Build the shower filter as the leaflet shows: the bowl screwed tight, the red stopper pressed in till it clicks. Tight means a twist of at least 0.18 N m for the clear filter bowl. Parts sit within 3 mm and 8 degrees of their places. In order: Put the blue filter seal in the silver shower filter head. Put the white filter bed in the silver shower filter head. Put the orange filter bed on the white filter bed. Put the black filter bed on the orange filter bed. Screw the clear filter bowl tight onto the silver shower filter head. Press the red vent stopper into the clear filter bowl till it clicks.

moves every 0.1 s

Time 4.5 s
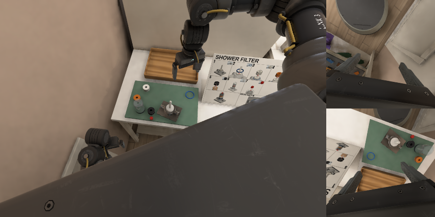C564 R527630357500600500407500463110e585547354 L430697282497600495403496478110e439640208

R499525500e500525500 L500525500e499522500
R500521500e500522500 L500522500e500522500
R500521499e500521500 L500521500e501522500
R500521499e500521500 L500521500e500522500
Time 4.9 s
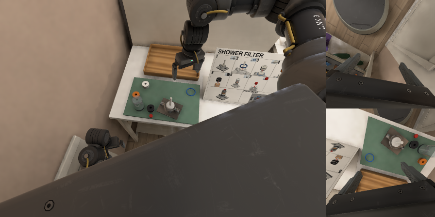C564 R527631357500600500407500463110e585547354 L430697282497600495403496478110e438640208

R500523500e500522500 L500522499e500522500
R500522500e500523500 L500522500e500522500
R500522500e500523500 L500522500e500522500
R500521500e500522500 L500522500e500522500
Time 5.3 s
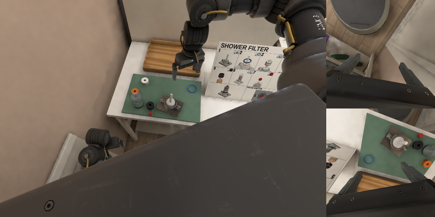C564 R527631357500600500407500462110e585548354 L430698282497600495403496478110e439640208

R500521500e500521500 L500521500e500522500
R500521500e500521500 L500521500e500522500
R500521499e500522500 L500521500e500522500
R500522500e500522500 L500522500e500522500
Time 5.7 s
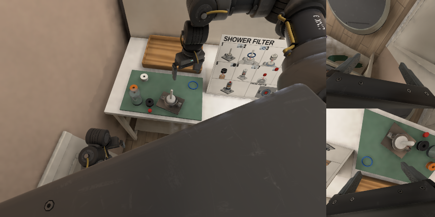C564 R527631357500600500407500462110e585548354 L430697282497600495403496478110e438640208

R500521500e500521500 L500521500e500522500
R500518500e500519500 L500518500e501522500
R500512500e500514500 L500512500e502519500
hold
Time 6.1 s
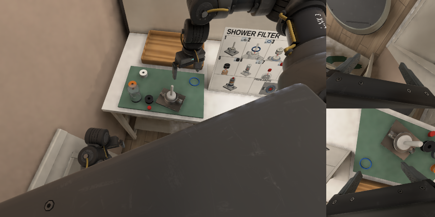C564 R527629357500600500407500462110e585547354 L430696282497600495403496478110e439641208

hold
hold
hold
hold
R503505502500495500500e502498500
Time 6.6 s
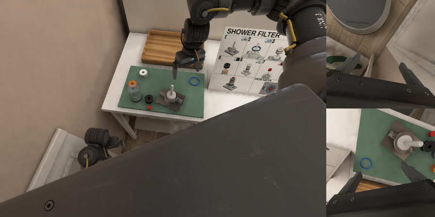C564 R527629357500600500407500462110e585547354 L430696282497600495403496478110e439641208

R508509504500490500500e506495499
R512513507500486500500e509493499
R515515508500483500468e509495497
R516517509500482500500e508496497
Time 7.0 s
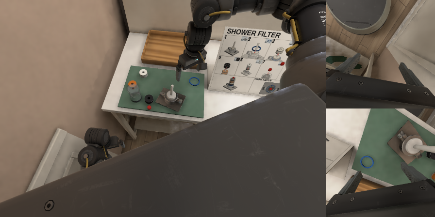C564 R532634360500600500416500446110e588545353 L430696282497600495403496478110e439641208

R516517508500481500500e507496497
R515516509500481500500e509498498
R515516508500482500500e508505497
R515516509501482501500
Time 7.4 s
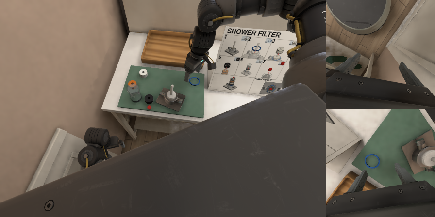C564 R538640363500600500433500426078e591545352 L430695282497600495403496478110e439641208

R516517508500482500500
R513514507500484500500
R510510505500488500500
R505506503
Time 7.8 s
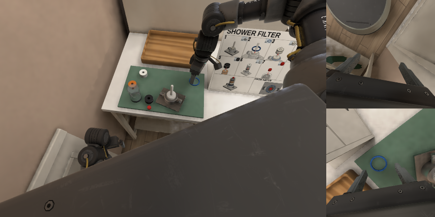C564 R543646366500600499451500413078e594548351 L430696282497600495403496478110e439641208

R502502501501498500500
hold
R500499500500500500500
hold
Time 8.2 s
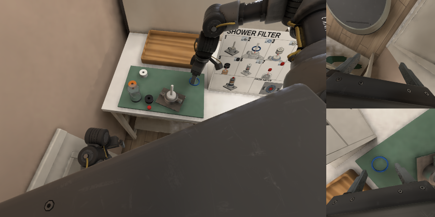C564 R544647366500600500452500412078e594548350 L430696282497600495403496478110e439641208

hold
R500510500
R500520501
R501522501
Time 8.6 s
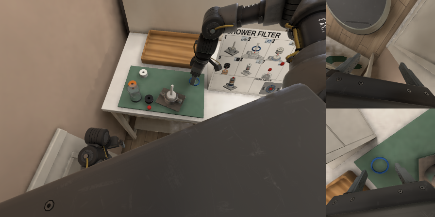C564 R544651367500600500452500412078e594551351 L430696282497600495403496478110e439641208

R500517501
R501511500
R500507500
R500503500
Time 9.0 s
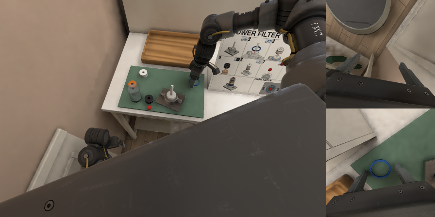C564 R544656367500600500452500412078e593554351 L430696282497600495403496478110e439641208

hold
hold
R500500500500500500470
hold
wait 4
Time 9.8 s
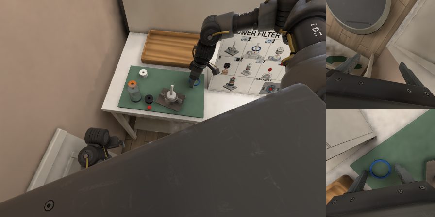C564 R544656367500600500452500412071e593554351 L430696282497600495403496478110e439641208

hold
hold
hold
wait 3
R499485499
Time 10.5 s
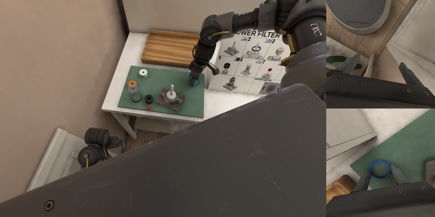C564 R544656367500600500452500412056e593554351 L430696282497600495403496478110e439641208

R498468498500499500500
R493454494500496500500
R488450488500493500500
R480452482500488500500e492469502
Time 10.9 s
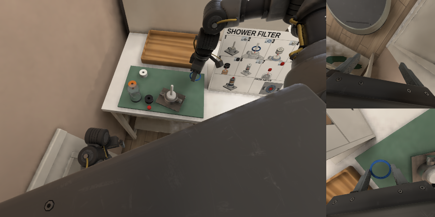C564 R541640365499600500456500410056e594546350 L430696282497600495403496478110e439641208

R473456477500485499500e481463505 Le500500500
R469465473499482499500e472468507
R466472470499480499500e468474507
R465479469499480500500e465476506
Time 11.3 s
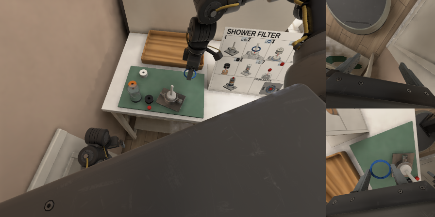C564 R530625354500600500479500402056e585533353 L430696282497600495403496478110e439641208

R466482469499480500500e461473504
R466483470499480500500e460476503
R467486470500480500500
R472494476500484500500
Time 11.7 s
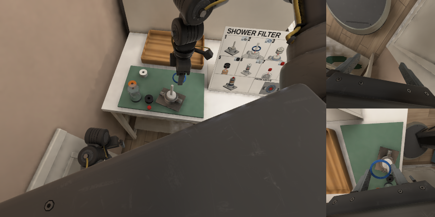C564 R516618342500600500507500400056e569524354 L430696282497600495403496478110e439641208

R481504482499489500500
R490506491499494501500 L500500500
R497502497
hold
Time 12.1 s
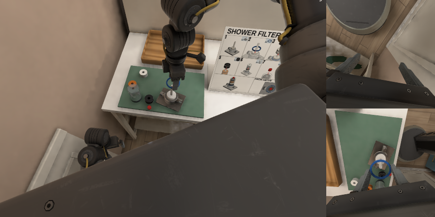C564 R511619337500600500518500402056e563525355 L430696282497600495403496478110e439641208

hold
hold
R498513500
R497526500
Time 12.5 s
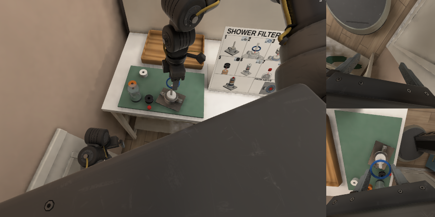C564 R510621338500600500518500402056e563526355 L430696282497600495403496478110e439641208

R498537500
R499541500
R501539500501500500500e491528503
R501532499
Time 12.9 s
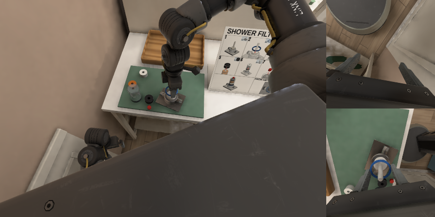C564 R510637337500600500517500402056e559538357 L430696282497600495403496478110e439641208

R500521500
R500514500
R500510500
R500509500
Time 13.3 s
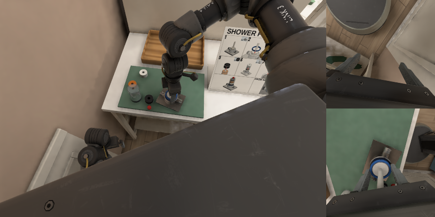C564 R510644337500600500518500402056e558544358 L430696282497600495403496478110e439641208

R500506500
hold
hold
R500500500500500500516
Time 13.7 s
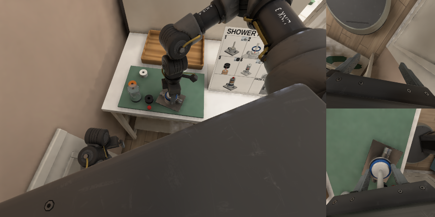C564 R510645337500600500518500402056e558545358 L430696282497600495403496478110e439641208

hold
hold
hold
R500498500
R500486500
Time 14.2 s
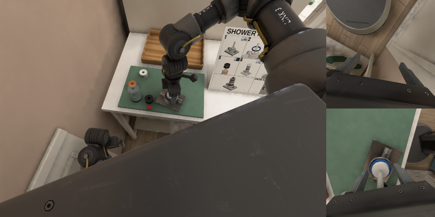C564 R510645337500600500518500402072e558545358 L430696282497600495403496478110e439641208

R500471500
R497458502500499500500
R494451505500497500500
R488450512500494499500e498459494
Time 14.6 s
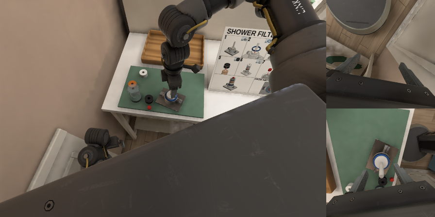C564 R509630338499600500519501402072e560534357 L430696282497600495403496478110e439641208

R482456520500491499492e493462493
R474470528499487500500
R468485535499484500500
R465501538500483500500
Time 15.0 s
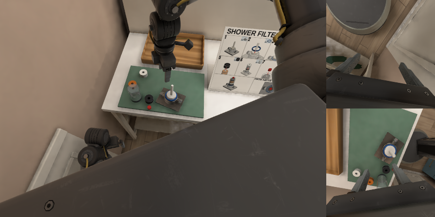C564 R499617349500600500536500407064e555523355 L430696282497600495403496478110e439641208

R464512539501483500500
R466519538501483500500
R466522537501483500500e460514496
R467524537501483500500e457516494
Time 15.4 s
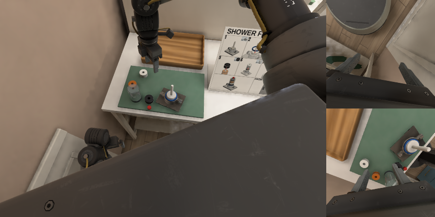C564 R485623364500600499557499418064e540528354 L430696282497600495403496478110e439641208

R468526535501483500500e456521492
R472533531501486501500e458528491
R478540524501489501500
R486539516501493500500
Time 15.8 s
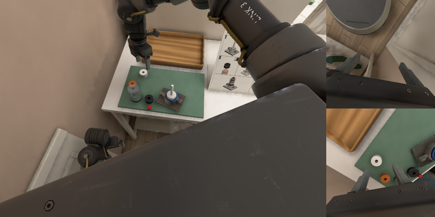C564 R474635377500600499572499431064e523538350 L430696282497600495403496478110e439641208

R494533507501496500500
R499520502
R501509500
hold
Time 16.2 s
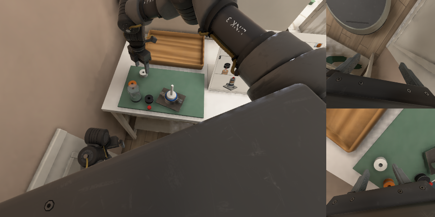C564 R472644379500600500575500434064e519545349 L430696282497600495403496478110e439641208

hold
R500500500
R500505500
R500514500
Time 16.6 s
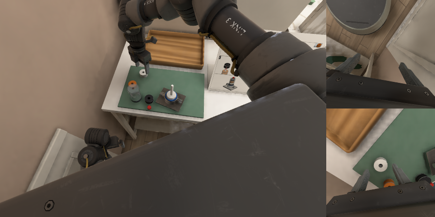C564 R472646379500600500575500433064e519546349 L430696282497600495403496478110e439641208

R500521500
R500520501e497523499
R500516500
R500511500
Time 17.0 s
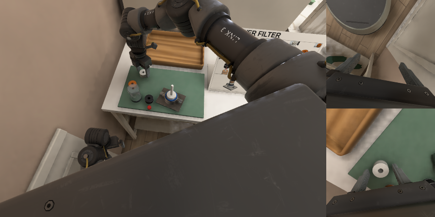C564 R472653379500600500575500433064e518553348 L430696282497600495403496478110e439641208

R500506500
R500503500
hold
hold
R500500500500500500469
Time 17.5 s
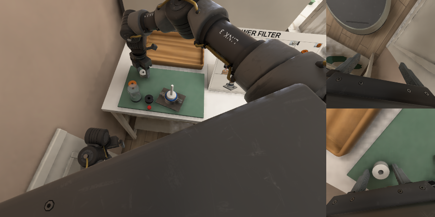C564 R472654379500600500575500433064e517555348 L430696282497600495403496478110e439641208

hold
hold
hold
hold
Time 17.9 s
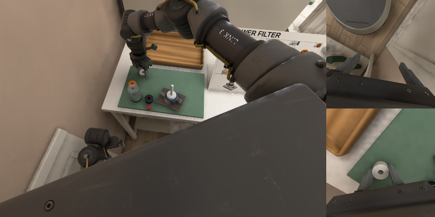C564 R472654379500600500575500433043e517555348 L430696282497600495403496478110e439641208

hold
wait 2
R502485498
R505470494500498500500
R513460485500493500500
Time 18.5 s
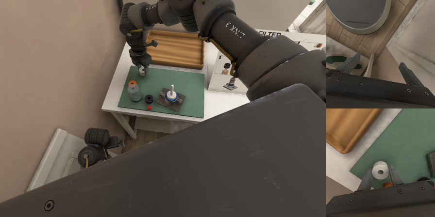C564 R474647377500600501576500435043e520550349 L430696282497600495403496478110e439641208

R523460475499489500500
R530465468499486500500
R534470464499484500500
R535473461499483500500
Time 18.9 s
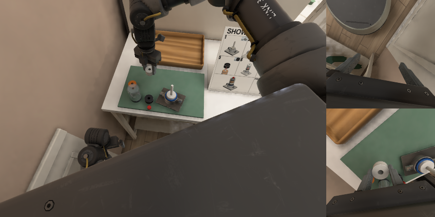C564 R485633364500600501587501452043e537537354 L430696282497600495403496478110e439641208

R535473461499483499500e538471503
R535473461499483499500e533472500
R535473461499483499500e532473498
R535473461499483500500
